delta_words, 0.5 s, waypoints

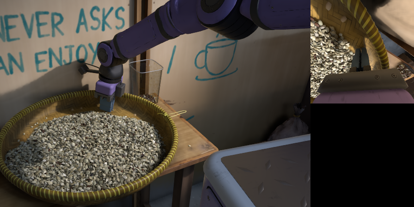R -134 540 904, -14 99 3, 29 1 96, 3. Camera 1178, 2 50 87, 100 -4 0

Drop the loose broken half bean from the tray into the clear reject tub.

R right 10 up 8 near 4 tipnear 1 tipright 5 open 12
